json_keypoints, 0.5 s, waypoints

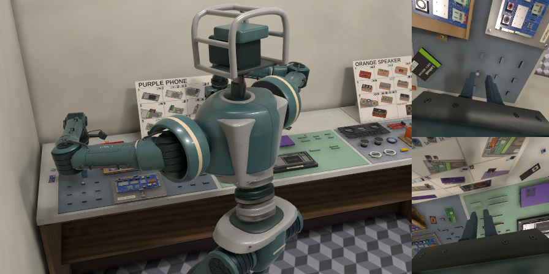R 401 -329 161, 1 1 -100, -49 -87 -1, 15. L 554 226 57, -1 0 -100, -87 50 1, 24. Base. Camera -716 888 953, 61 -63 -48, -71 -70 1
{"right": {"points": [400.3, -329.3, 280.7, 409.9, -313.4, 160.9, 392.7, -343.7, 160.5]}, "left": {"points": [555.0, 226.5, 177.5, 535.0, 237.2, 57.6, 572.9, 215.5, 57.3]}, "base": [0.0, 0.0, 0.000]}

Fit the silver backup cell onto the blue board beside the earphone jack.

{"right": {"points": [400.2, -329.3, 280.4, 409.8, -313.4, 160.6, 392.6, -343.7, 160.2]}, "left": {"points": [564.3, 234.7, 160.5, 544.9, 245.7, 40.6, 582.9, 224.1, 40.4]}, "base": [0.2, 0.0, 0.000]}
